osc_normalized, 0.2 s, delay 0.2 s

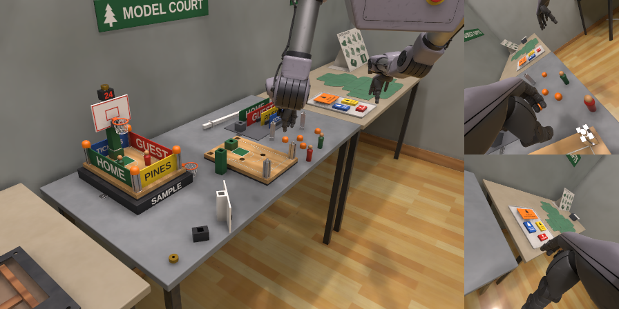R 618 -139 180, 0 0 -100, 100 0 0, 96, tips 15 -12 123, 26 105 124, 5 106 125, -16 106 122, -40 102 103. L 299 256 139, 0 -1 -100, -92 39 0, 36, tips 15 -21 124, 23 -72 125, 5 -72 125, -11 -41 63, -27 -37 57. Base. Camera -1058 277 753, 86 13 -49, 16 -99 1

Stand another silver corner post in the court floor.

[0.000, 0.000, 0.000, 0.000, 0.000, 0.000, -1.00, 0.000, 0.000, 0.000, 0.000, 0.000, 0.000, 0.000, 0.000, 0.000, 0.000, 0.000, 0.000, 0.000, 0.000, 0.000, 0.250, 0.114, -0.002, 0.001, 0.003, 0.187, 0.24, 0.000, 0.000, 0.000, 0.000, 0.000, 0.000, 0.000, 0.000, 0.000, 0.001, 0.002, 0.008, 0.000, 0.000, 0.000, 0.000, 0.000, 0.000]
